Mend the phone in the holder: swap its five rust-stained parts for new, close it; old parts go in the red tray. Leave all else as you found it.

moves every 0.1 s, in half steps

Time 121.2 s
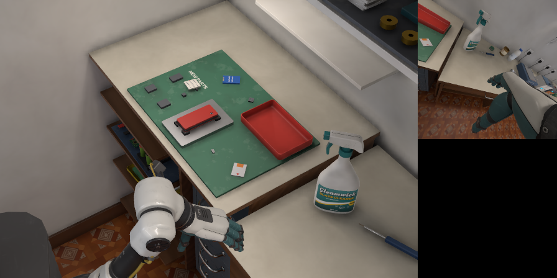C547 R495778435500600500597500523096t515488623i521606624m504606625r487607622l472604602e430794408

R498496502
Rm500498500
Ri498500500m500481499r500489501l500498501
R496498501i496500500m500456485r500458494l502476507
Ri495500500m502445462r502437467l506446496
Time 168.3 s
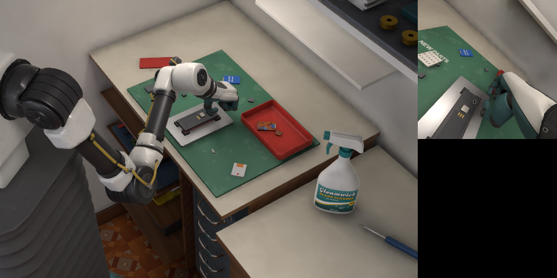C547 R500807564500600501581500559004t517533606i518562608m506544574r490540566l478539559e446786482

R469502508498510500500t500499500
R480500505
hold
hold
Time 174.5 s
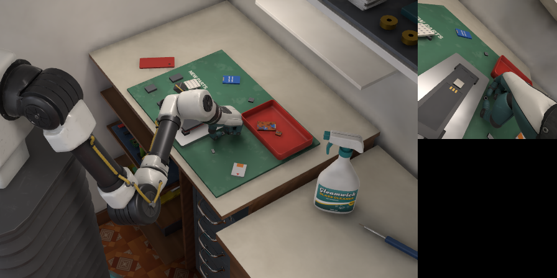C547 R505819552500600501579500561006t517531606i519559608m506544568r490541560l479540554e451784465

Rt498483503i497522502r500499503l500499502
Rt498485503i497519502m500499505l501498503
Rr500499503l501499503
Rt499496501i499505501m500500504l500500502
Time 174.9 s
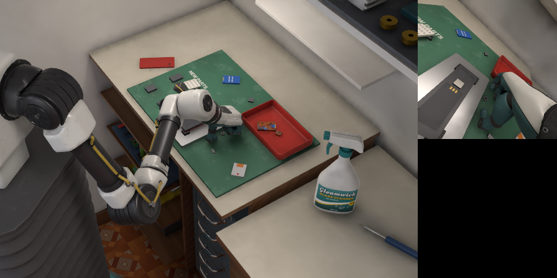C547 R505819552500600501579500561031t515514609i515579610m506543573r491540564l479539558e451784465

Rr500500502
Rt500498500i500502501l500500502
R498496500r500500502
R498490500
R498482500
R495470505500490500500
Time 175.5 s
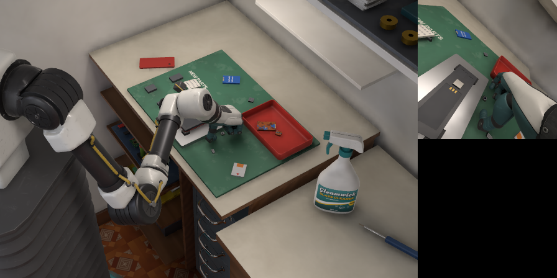C547 R505818552500600501579500561034t515513609i515581611m506544574r491540566l479539560e452784465

R487460508500474500500t500501500i500499499
R480460513500456498500
R472472516500438500500
R466482519500426500500
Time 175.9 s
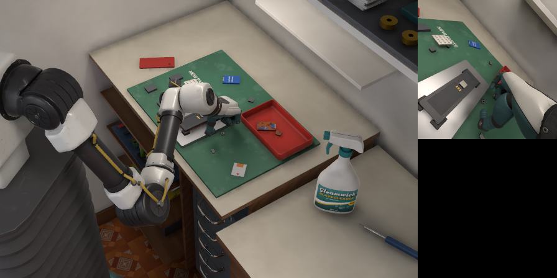C547 R501811554500600500561500579033t515514609i515580610m506544574r491540566l479539560e458781461

R464486519500422500500
R462486519500422500500
R465488521500422500500
R465490521500422502500
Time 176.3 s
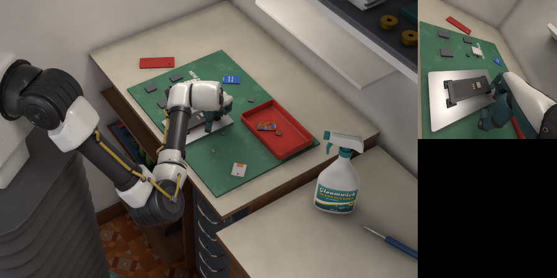C547 R495809557501600500515500599033t515514609i515580610m506544574r491540566l479539560e466775459

R465492521500422502500
R464492519500424500500
R468494519500430500500
R472496516500440500500
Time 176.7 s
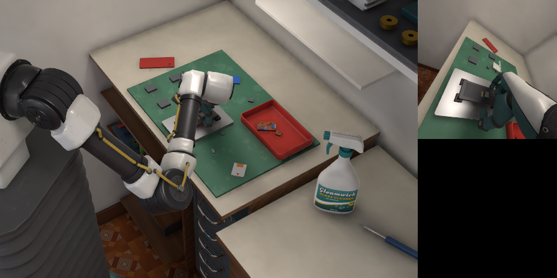C547 R489809561501600500467500594033t515514609i515580610m506544574r491540566l479539560e469773466

R478498513500452502500
R483500508500468502500
R492498503500484500500
hold
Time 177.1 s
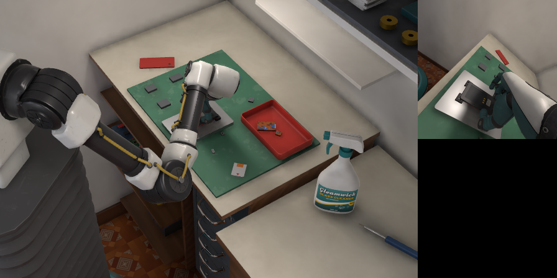C547 R486809563500600500445500583033t515514609i515580610m506544574r491540566l479539560e469774473

hold
R498498500500500500500
hold
hold
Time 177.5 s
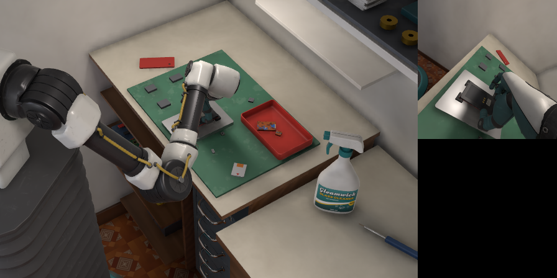C547 R486809563500600500445500583033t515514609i515580610m506544574r491540566l479539560e469774473

R498506500
R498516500
R498522498
R496518499
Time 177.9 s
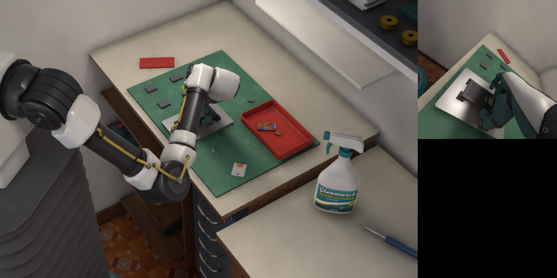C547 R486812563500600500445500583033t515514609i515580610m506544574r491540566l479539560e468775473

R498512500
R498508500
hold
hold
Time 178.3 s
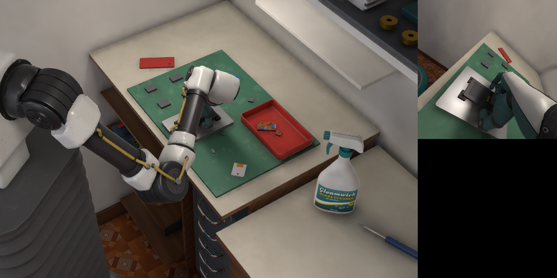C547 R486814563500600500445500583033t515514609i515580610m506544574r491540566l479539560e467775474

hold
Rt501504497i501495497
hold
Rt501504497
Rt500502499
Rt500508499i501493498m500500498r500500498l500501498
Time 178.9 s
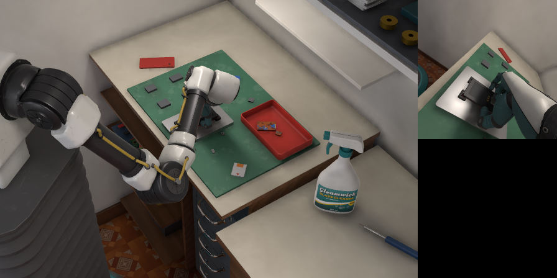C547 R486814563500600500445500583027t516518606i516576607m506544574r491540566l479539560e467775474

Rt500503500i501496499m500500497r500500497
Rt500504499m500500497l500500498
Ri500496499m500500498r499501498l500500498
Rt500505499
Ri500495499m500500499r500501498
hold
Rt501506499i501494499m500500498l501500499
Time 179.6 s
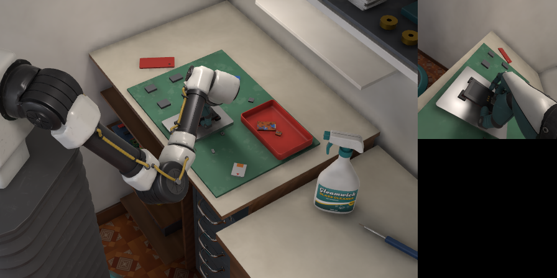C547 R486814563500600500445500583026t516518607i516576607m506544569r490541562l479539556e467775474

hold
Rt500508498i501492498r500500499l500501499
hold
Rt500509498i501491498m500500499r499501498l500501499
hold
Rt501511497i502490497m500500498l500500499
hold
Rt501512497i502488497r500500499l500500499
hold
Rt501513496i502487496m500501499r500501498l501500499
R496500501
Rt501515496i502486495m500501498l501501499
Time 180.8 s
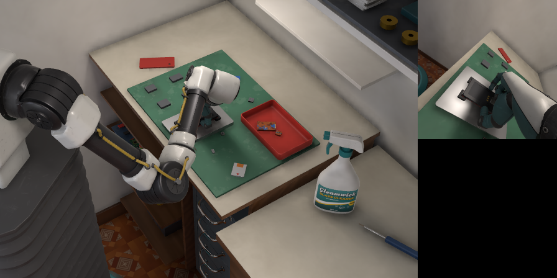C547 R486814563500600500445500583027t517518607i517576608m506545565r490542558l479541553e467775474

hold
Rt501516495i502485494r500500499l500501499
R498496500
R498494500
R498492500
R498490500t501517495i502484494m500500499r500501499l500500499
R498488500
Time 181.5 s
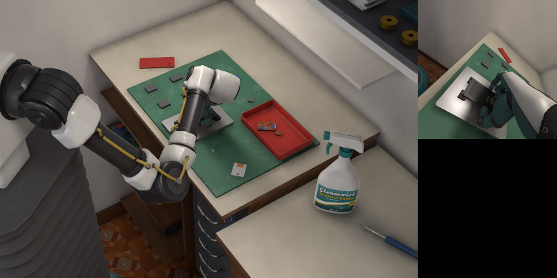C547 R486814563500600500445500583026t517518608i516576608m506545564r490543556l478542551e467775474

hold
R498492498
R498494500
hold
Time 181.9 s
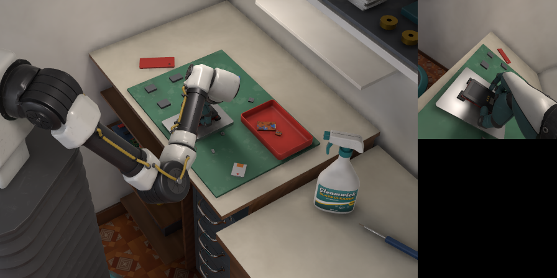C547 R486812563500600500445500583026t517518608i516576608m506545563r490543556l478542551e468775473

R498494500
hold
R498494500
R498494500
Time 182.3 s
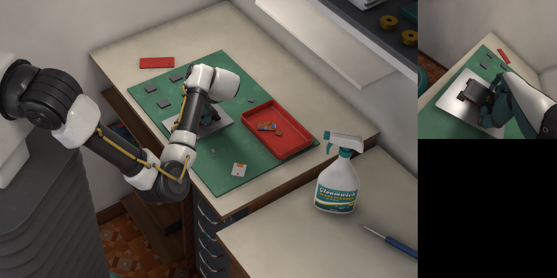C547 R486812563500600500445500583026t517518608i516576608m506545563r490543556l478542551e468775473

hold
R498494498
R498494498
R498492500
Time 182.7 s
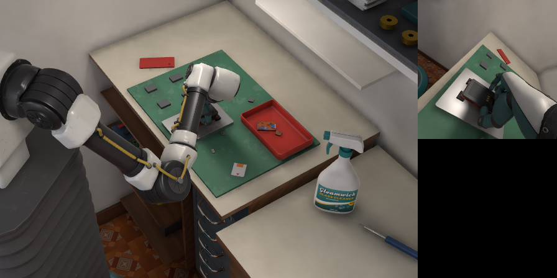C547 R486811562500600500445500583026t517518608i516576608m506545563r490543556l478542551e468774473

R496492501
R496490501
R498488500
R498484500
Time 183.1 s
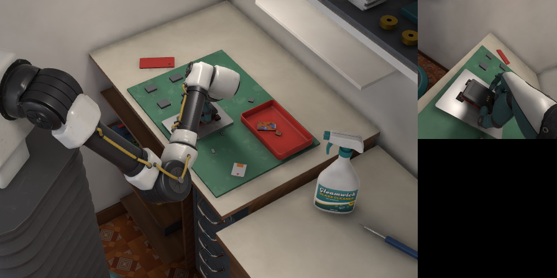C547 R486810563500600500445500583026t517518608i516576608m506545563r490543556l478542551e469774473

R498482500
R498480500
R498480500
hold
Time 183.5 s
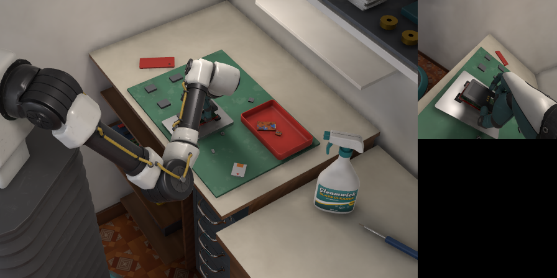C547 R486807563500600500445500583026t517518608i516576608m506545563r490543556l478542551e470773473

hold
hold
R499496524500508500500
R501494550500518500500
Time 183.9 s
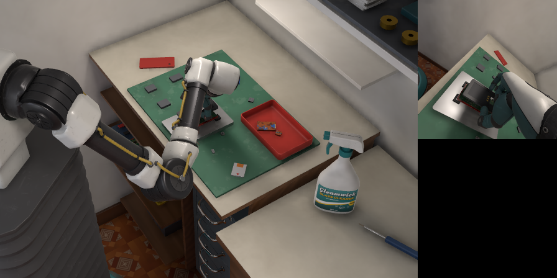C547 R486806565500600500447500585026t517518608i516576608m506545563r490543556l478542551e470773474

R502496583500530500500
R504500602500536500500
R504506617500540500500
R505510620500542498500
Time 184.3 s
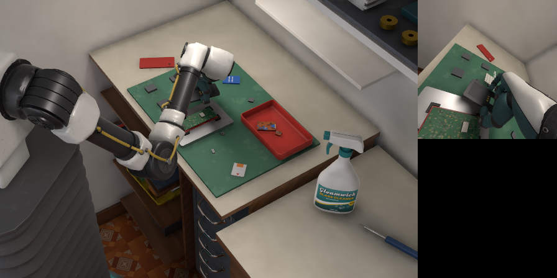C547 R487807584499600500468500595026t517518608i516576608m506545563r490543556l478542551e460777493

R505514620500544498500
R506516616500544498500
R506516616502544498500
R506516614501542496500
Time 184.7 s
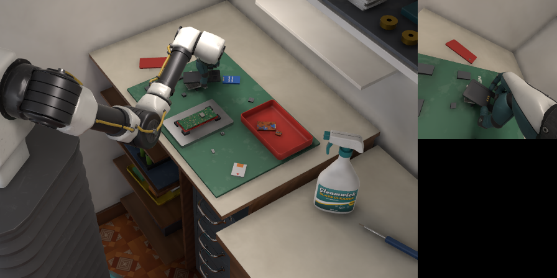C547 R489811607499600500496500600026t517518608i516576608m506545563r490543556l478542551e449773515

R504516600501536496500
R504518582502530498500
R502518558502524498500
R502518540502516498500
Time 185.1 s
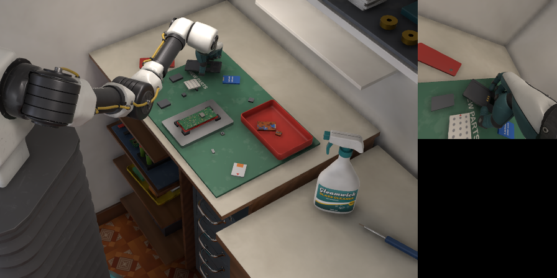C547 R489815622499600500514500599026t517518608i516576608m506545563r490543556l478542551e445762530

R501516524502510498500t500517494m500500499
R502514512500506498500
R499512506
R497508505500502500500
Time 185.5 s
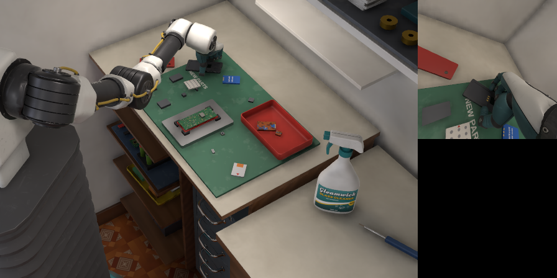C547 R490818625500600499518501598026t516519608i516576608m506545562r490543556l478542551e445757534

R496504501502502500500
hold
hold
hold
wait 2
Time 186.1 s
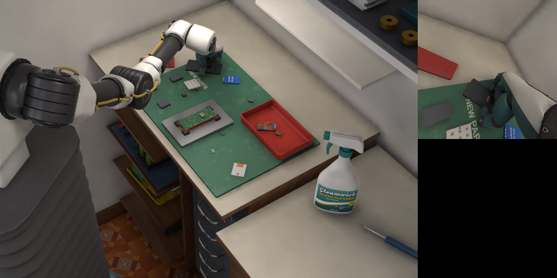C547 R490819625500600500519500598026t516519607i516576608m506545562r490543556l478542551e444757535

R497496496
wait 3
Rt500513496i502487496
Rt500504499i501495499
Rt500499500i500501500
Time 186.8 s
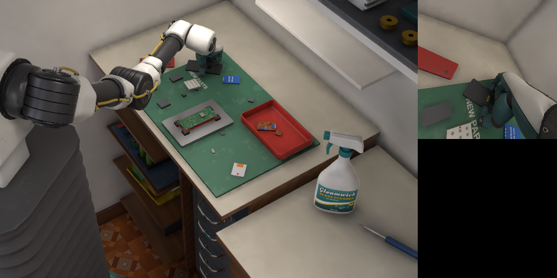C547 R490819625500600500519500598026t516519607i516576608m506545562r490543556l478542551e444758534

Rt500497502i500503501
Rt499496503i499504502
hold
Rm500499502r500499501l500499501
